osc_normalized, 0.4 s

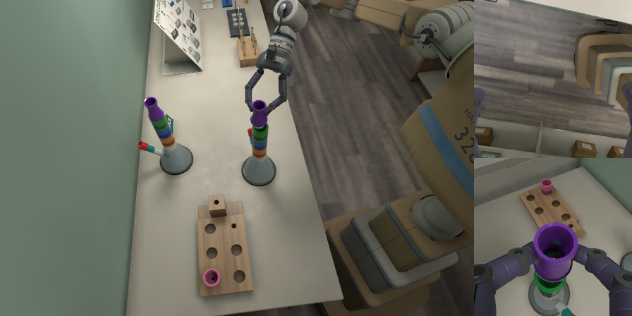R 397 -375 338, 55 55 -63, 71 -71 0, 21, tips 0 -18 145, 0 20 146. L 335 463 528, 0 0 -100, 0 -100 0, 126, tips 0 75 146, 0 -74 147. Base. Camera 595 71 888, -14 -51 -85, -94 34 -5

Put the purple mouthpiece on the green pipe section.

[-0.007, 0.003, 0.003, 0.000, 0.000, 0.000, 0.89, 0.000, 0.000, 0.000, 0.000, 0.000, 0.000, 0.003, -0.001, -0.001, 0.000, 0.000, 0.000, -1.00, 0.000, 0.000, 0.000, 0.000, 0.000, 0.000, 0.000, 0.000, 0.000]
